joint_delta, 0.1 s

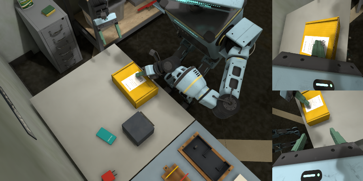R joints 122 64 -71 109 -63 76 -31, 492 -223 192, 13 61 -78, 98 -21 0, 80. L joints 111 35 -80 124 -126 59 -11, 497 -8 98, 47 -59 -65, -79 5 -61, 0. Torso joints 356. Base. Camera 931 468 1116, -31 -36 -88, -75 66 0

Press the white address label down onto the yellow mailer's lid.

L488503497502485494503501
